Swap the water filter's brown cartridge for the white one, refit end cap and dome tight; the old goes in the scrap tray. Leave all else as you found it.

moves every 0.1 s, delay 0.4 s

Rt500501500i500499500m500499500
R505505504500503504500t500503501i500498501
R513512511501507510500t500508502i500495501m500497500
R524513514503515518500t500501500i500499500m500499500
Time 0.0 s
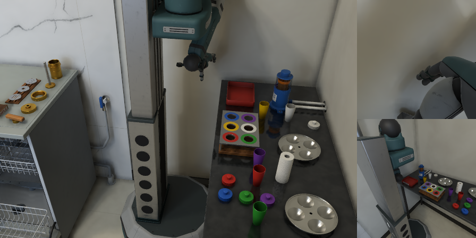C535 R538701636520588543545452576096t515488623i521606624m504606625e547604644

R535509513507524527500t500499500i500501500
R541500509511530531500t500496499
R541492502513533531500
R540486494515534530500
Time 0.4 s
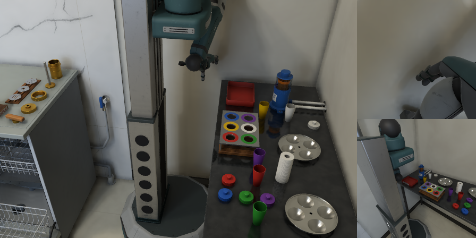C535 R542704639514589543555457571096t515492624i521602625m504605625e549602643

R540482488516536529500
R539479482517537527500
R537477476518538525500
R534475471520538523500
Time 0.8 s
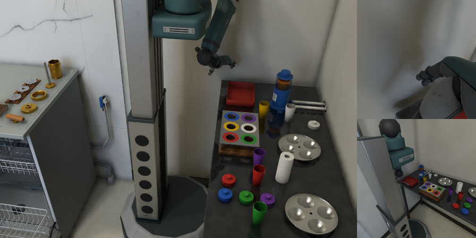C535 R558703643496583556594484531096t515489623i521605625m504605625e562592638

R531475467520539522500
R528476464520539520500
R525476462521538518500
R520477460521538516500
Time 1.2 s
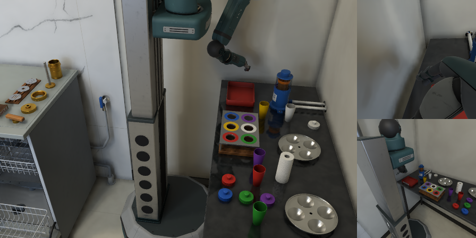C535 R574693636503564577594523477096t515489623i521604625m504605625e574578627

R517478458520537515500
R512482462518533513500
R508486469514527509500
R505492480509517505500
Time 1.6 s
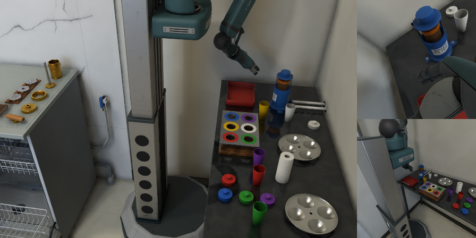C535 R587681621535543583557560444096t515489624i521604625m504605625e583565613

R502497491503507502500
hold
R500500500500500500500
hold
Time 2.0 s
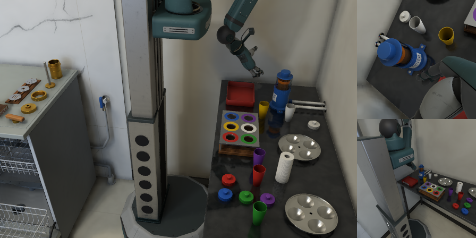C535 R593674606564533570519581444096t515489624i521604625m504605625e586555600

hold
R508496496498501505500
R519492490494502512500
R529488485491503519500
R536484481491503525500
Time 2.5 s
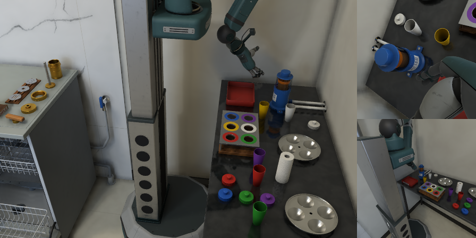C535 R593674605565533568516582445096t515489624i521604625m504605625e586554598

R541483479491503528500
R543484478493504530500
R539489479495507528500t500502501i500497501
R526504485499517520500t500508502i500494501m500497500
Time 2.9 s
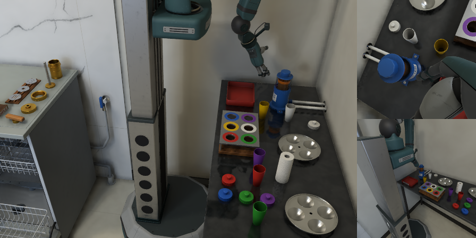C535 R602671600559552562497578437096t515489624i521604625m504605625e581538592

R512520493500525511500t500504501i500496501m500496500
R502528500500528505500t500511502i500494501m500495500
R498529503500527501500t500498500i500502500m500499500
R497526503500523500500t500501499i500497499m500495500
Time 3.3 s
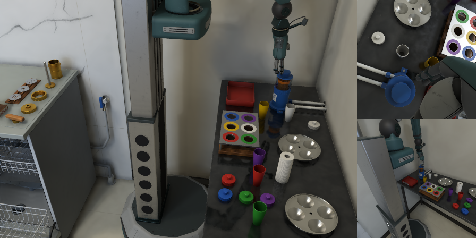C535 R618666591538577551461564433096t515490624i521603625m504605625e574525581

R498522502500517500500t500506499i500491499m500488500
R499519501500511500500
R499514500500507500500t500508499i500490499m500488500
R500507500t500510500i500502500m500501500
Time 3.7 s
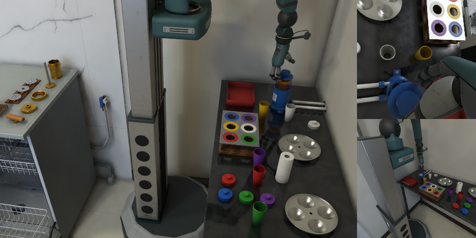C535 R619678590550580534434560455088t515497625i521599626m504600625e581535583

Rt500504500i500497500m500499500
R501501501t500505500
Rt501506500i500491500m500494500
R501501500500497499500t500508500m500494500
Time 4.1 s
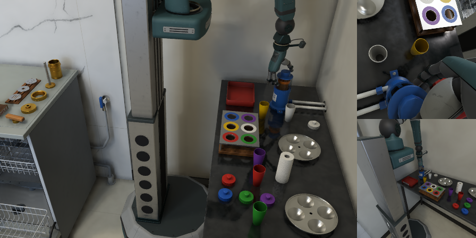C535 R619685590554580525427560466069t515504624i521588625m504588625e584542585

R502500499500490499500t500510500i499491500m500494500
R503500498500482500500t500512500
R504500497500475500500t499513500i500491500m501494500
R505500497500470499500t497514500i500490500
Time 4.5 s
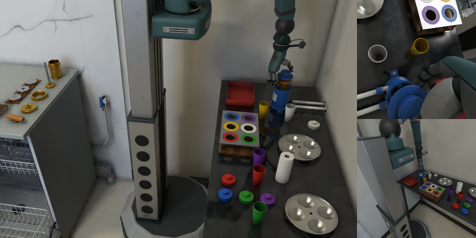C535 R619685590554580526428560466068t515505624i522588625m504589625e585542586

R506501498500464499500t494514500
R507501498500457499500t492515499i501490500m501493499
R509501499500449499500
R509501500500443499500t492517499i501488500m501492499
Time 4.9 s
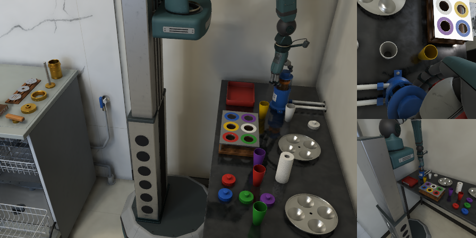C535 R619685590544580540440560447066t520506624i520586625m503587625e585542583

R508501502500441499500t496518499
R506501504500440499500t497520498i500488499m500491499
R505501506500441499500
R503501507500441500500t497522498i499487499m500490499
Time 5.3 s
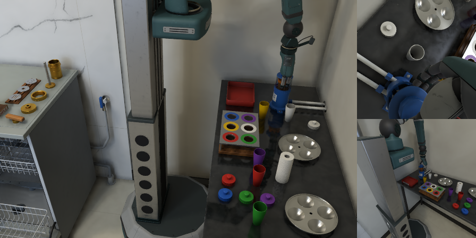C535 R622685589509580559486560421066t516506625i521586625m504588625e586543579

R502501507500441500500t497523498i499486499
R500501508500441500500t497524498m500489499
R498501508500441501500t497525497i499485499
R497501507500441501500t497526497i499484499
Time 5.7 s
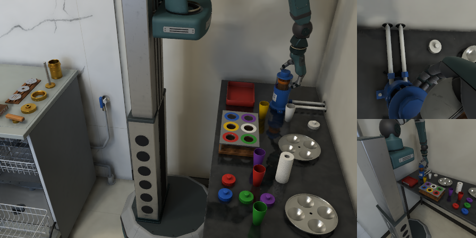C535 R624685591461580546552560439065t516506624i522585625m505588625e587546578

R495501506500441501500t497527497m500489499
R494501505500441501500t497528497i499483499m500488499
R493501504499440501500t497529496i499482498
R492501502499441502500
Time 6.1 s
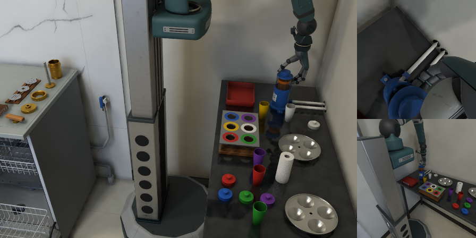C535 R624685593440580499580560501065t516506624i522585625m505588625e588549582

R492501500499441502500
R491501499499441502500
R492502497499441502500t496528497
R493502495499441502500
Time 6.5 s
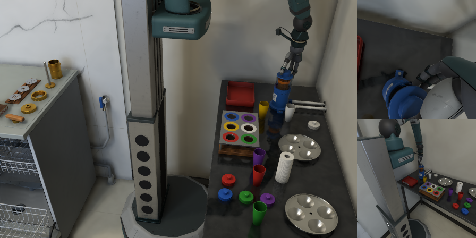C535 R622685594464581453551559562064t517507624i522585625m505588625e587549588

R494501493499441501500t495527497i500482499
R496502492499441501500
R497502491500441501500t496529496i499481499m500486499
R499501491500445500500t498519498i499488499m500491499
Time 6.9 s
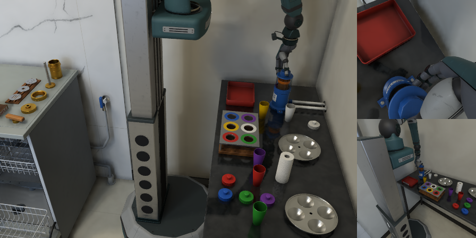C535 R619685594512580441485560578065t517507625i521586625m505588625e585546593

R501501494500457500500t501505500i500498500m500498500
R502502497500471499500t502499500i500502500m500502500
R502501499500485499500t501497500i500504500m500504500
R502501500t499494500i500508500m500508500
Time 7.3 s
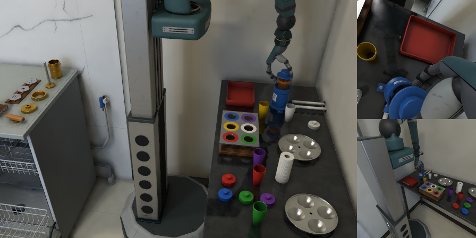C535 R618685592552580471430560539065t514507625i522585625m505588625e584543592

Rt498489500i499512500m500511501
Rt498491499i499512499m500506500
Rt499496500i499505500
R499500500500504499500i500499500
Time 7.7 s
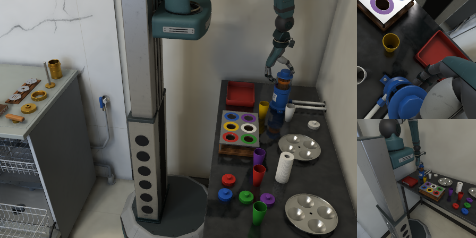C535 R618685591559580491420560511070t517504625i522589625m505591625e584542590

R500500502500518500500
R501500505500533500500
R503500507500546500500
R504500508500554500500
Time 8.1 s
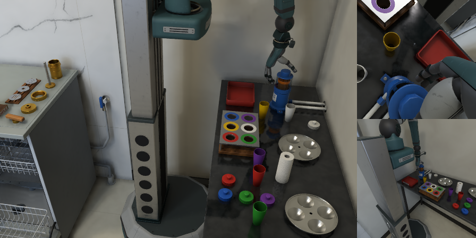C535 R619685592559580491421560512089t515495624i521600625m505598625e584542590

R506500506500557500500
R507500504500557500500
R508500503500558500500
R509500501500558500500
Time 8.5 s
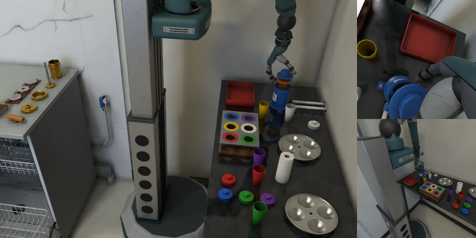C535 R619685593546580461439560552087t515496625i521598625m505598625e584543592

R509500499500558500500
R508500498500557500500
R508500496500557500500
R506500494500558500500
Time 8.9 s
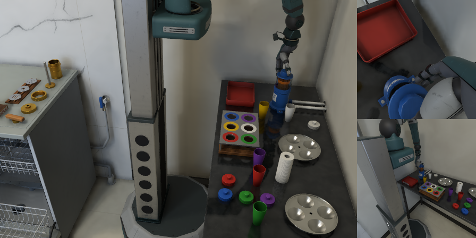C535 R621685594500580440500560580087t515496625i521598625m505598625e585547592

R505500493500558499500
R503500492500557499500
R502500491500557500500
R500500491500558500500
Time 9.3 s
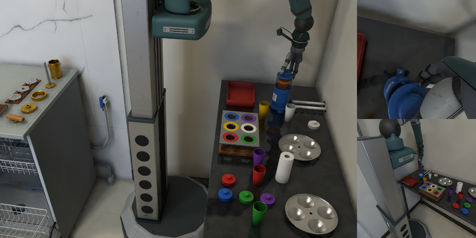C535 R622685593453580461561561551087t515496625i521598625m505598625e587550588

R498500492500558500500
R496499492500557500500
R494499493500557500500
R493500494500558499500
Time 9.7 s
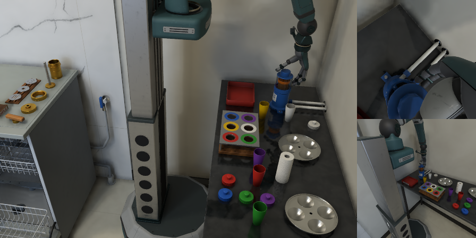C535 R623685592440580510578560486087t515496625i521598625m505598625e588549582

R492500496500558500500
R492500498500557500500
R492500500500557500500
R492500502500558500500
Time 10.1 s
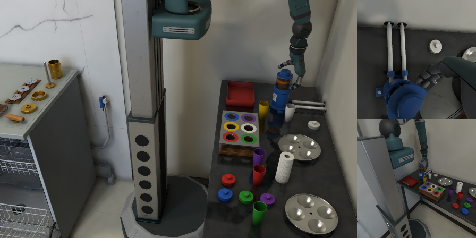C535 R622685590470580552540560431087t515496625i521598625m505598625e587546578

R492500504500558500500
R493500504500554500500t500507500i500491500m499491501
R495500504500542500500t500511500i500488500m499487501
R497500503500528500500i500488500m500488500
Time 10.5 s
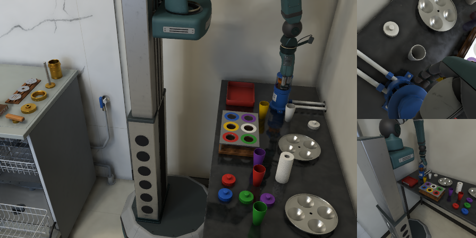C535 R621685590521580557473560425087t515496625i521598625m505598625e586543579

R499500502500514500500t500509500i500501500m500499500
Rt500501500i500497500m500499499
R501500500t501505500i499494500m500497499
Rt501506500i499491500m500494499
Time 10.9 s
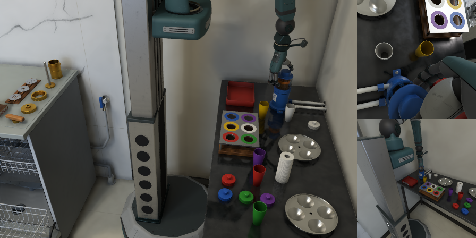C535 R619685590553580530431560461071t515503625i521590625m504590626e585541584

R501500499500495500500t501508500i499491500m500494500
R502500498500482500500t501510500i500490500m500494500
R504500496500468500500t500511500i500489500m500494500
R507500495500454500500t499513500
R508500496500446499500t499514500i500488500m500493500
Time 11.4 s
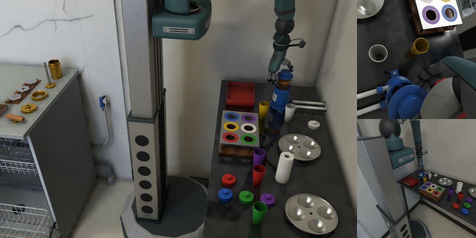C535 R619685590555580526428560466069t515505625i521589625m504590625e584541585

R509500498500443499500
R509500499500442500500t500516499i500487499m501492499
R509500502500442500500
R508500504500442499500t500519499i499486499
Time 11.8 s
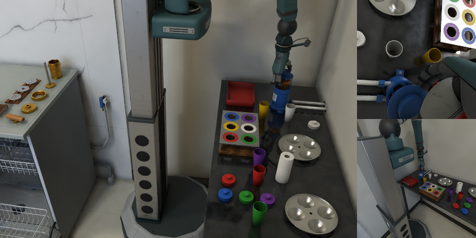C535 R620685590537580547450560438068t516506625i521588625m504589625e585542582

R507500505500442499500
R506500506500442500500
R504499508500442500500
R502499508500442500500
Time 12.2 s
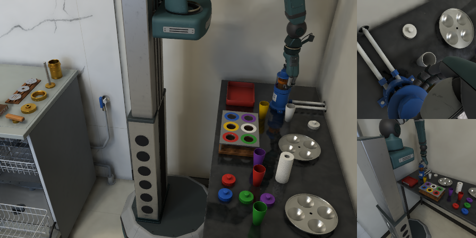C535 R622685590488580559514560421067t516506624i522587625m504589625e587544578

R500500508500442500500
R498500509500443500500
R496499508500443501500t498520499i500485500m500491500
R494500507500442501500
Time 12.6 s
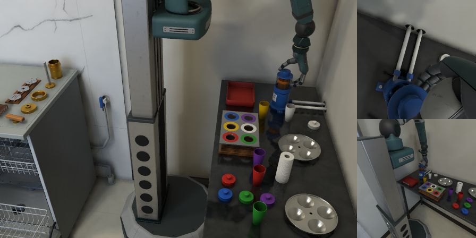C535 R623685591447580529570560461067t516506625i521587625m504589625e588547580

R493500506500442500500
R492500504500442501500
R491500502499442501500
R490500500499442501500
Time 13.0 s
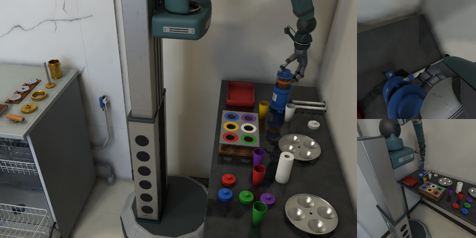C535 R623685593444580479575560528067t516506625i521587625m504589625e588549585

R490500498499442501500
R491500496499443501500
R492500494499443501500
R493500492499442501500
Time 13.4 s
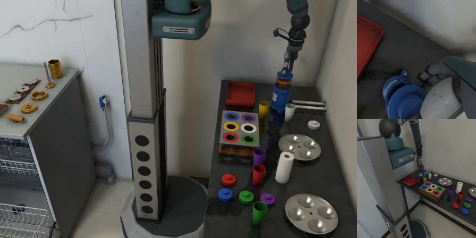C535 R621684594481580443527560576066t516506625i522587625m504589626e586548591

R495500491499442501500
R497500491500446500500t499512500i500490500m501494500
R499500493500458500500t500503500i500498500m500498500
R500500495500472500500t501498500i500502500m500502500
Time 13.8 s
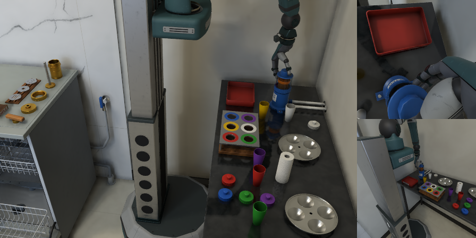C535 R619684594531580448460560569067t516506625i522588625m504589626e584544593

R501500497500486499500t501497500i500504500m500504500
Rt500493500i500507500m500507500
Rt500490500i500509500m500510500
Rt500493500m500507500
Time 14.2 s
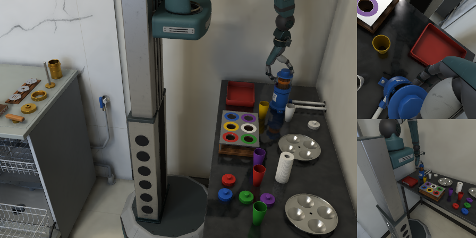C535 R618684592557580484422560521068t515506625i522588625m504589626e583542591

Ri499503500m500502500
R499500501500505500500
R500500503500518500500
R501500505500533500500i500499500
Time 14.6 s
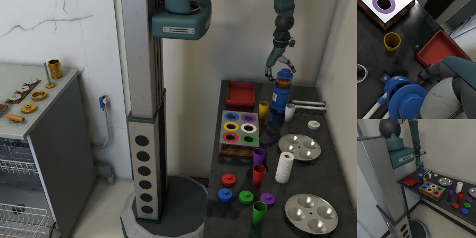C535 R619684591560580492421560511082t515499625i522595626m504596626e584541590

R503500507500546500500
R504500507500554500500
R506500506500557500500
R507500505500557500500
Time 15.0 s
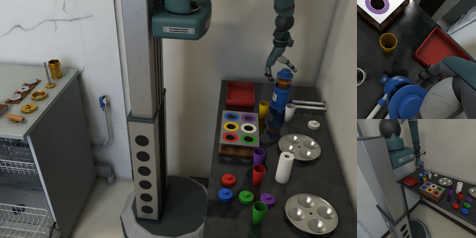C535 R619684592558580485423560521088t516495625i521598625m504598626e583542590

R508500503500558500500
R509500501500558500500
R509500499500558500500
R508500498500557500500
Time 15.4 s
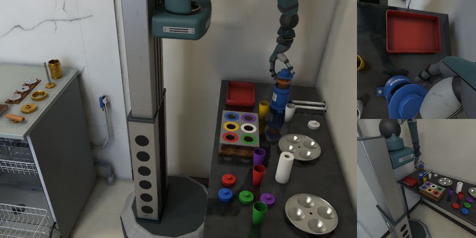C535 R619684593531580448459560568087t516495625i521597625m504598626e584544593

R507500496500557500500
R507500494500558499500
R506500492500558499500
R503500492500558500500
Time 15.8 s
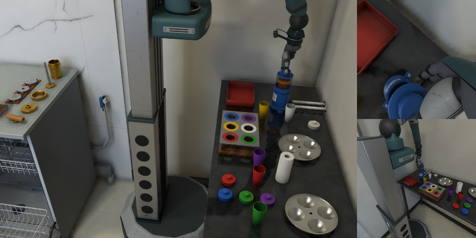C535 R621684594480580443526560575087t516495625i521598625m504598626e586548590

R501500492500557500500
R500500491500557500500
R498500491500558500500
R496500492500558499500
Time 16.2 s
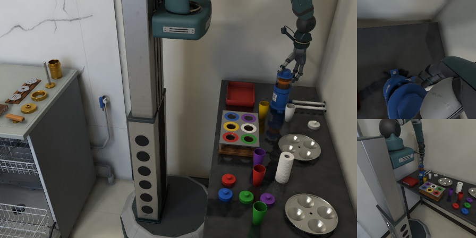C535 R623684593444580478575560529087t516495625i521598625m504598626e588549585

R494500494500557499500
R493499495500557500500
R493500496500557500500
R492500497500558500500
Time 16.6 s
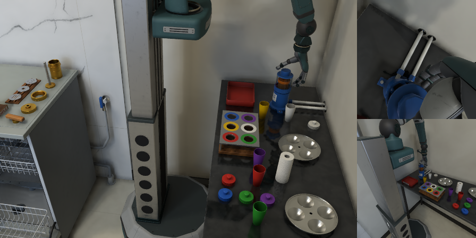C535 R623684591447580529570560461087t516495625i521598625m504598626e588547580

R491500500500558500500
R491500502500558500500
R492500504500557500500
R494500504500554500500t500508500i500492500m500493500
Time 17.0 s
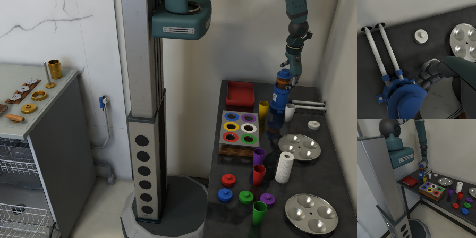C535 R622684590489580559516560422087t516495625i521598625m504598626e586543578

R496500504500542500500t500511500i500488500m500489500
R497500503500528501500t499510500i500489500m500489500
R498500502500513501500t499510500i500501500
R500500501500504500500t500502500i500498500m500500499
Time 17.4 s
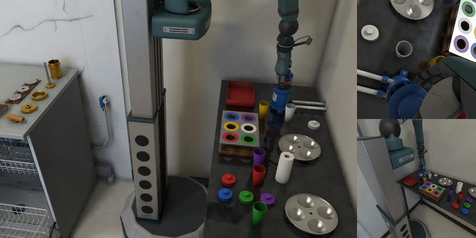C535 R620684590538580547450560438087t516495625i521598625m504598626e585541582

Rt500505500i500495500m500499499
Rt500507500i500492500m500497499
R501500499500495500500t500509500i499492500m500495500
R502500497500482500500t500511500i499491500m500494500
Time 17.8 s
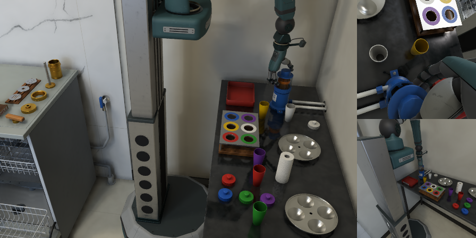C535 R619684590554580526428560466070t515504625i521590625m504590626e584541585

R504500496500467500500t500512500i499490500
R506500495500454499500t500513500i500489500m501494500
R508499496500446499500t500514500i500488500
R509499498500443500500i500489500
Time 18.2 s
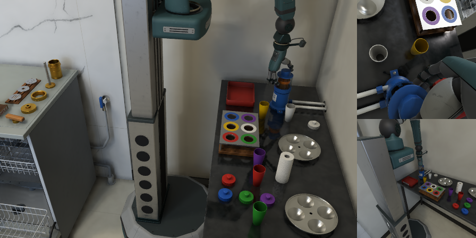C535 R619684590554580527428560464069t516506625i521589625m504590625e584541585

R509500499500442500500
R509500501500442499500t499513499
R508500503500442499500
R507500505500442499500
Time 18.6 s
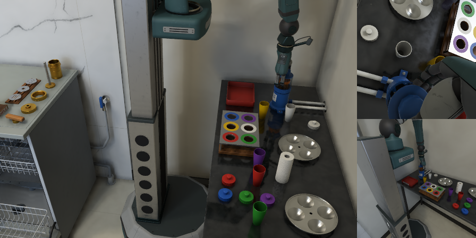C535 R620684590527580554464560429068t516506625i521588625m504589625e585542581

R506500506500442500500
R504500507500442500500
R502499508500442500500
R500499509500442500500
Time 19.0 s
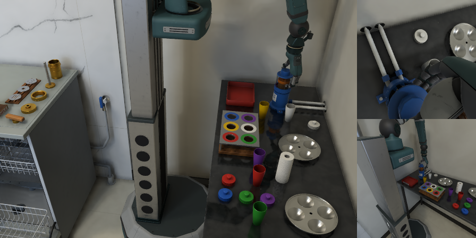C535 R622684590476580555531560427068t516506625i521588625m504589625e587544578

R498500508500443500500
R496500508500443501500
R495500507500442501500
R493500506500442501500
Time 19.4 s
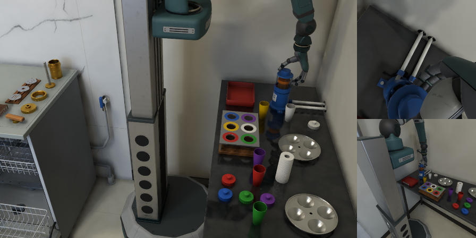C535 R623684592443580517577560477067t516506624i521588625m504589625e588547581

R492499504500442501500
R491500502500442501500
R490500501500442501500
R490500498500442501500t497512500
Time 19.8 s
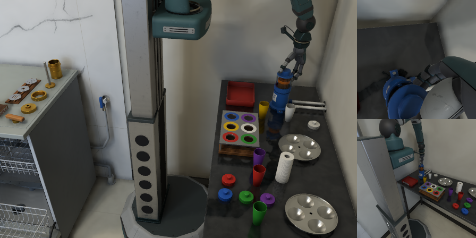C535 R623684594450580467567560544067t517506624i522588625m504589625e587549587

R491500496499442501500
R492500495499442501500
R493500493500442501500
R495500491500442500500
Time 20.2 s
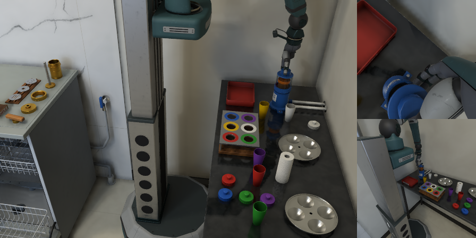C535 R621684594494580440510560579067t517507624i522589625m504589626e585546592

R497500491500447500500t499508500i500493500m500496500
R499500493500459500500t500502500i500498500m500499500
R500500495500472500500t501498500i500502500m500501500
R500500497500486500500t501496500i500504500m500504500
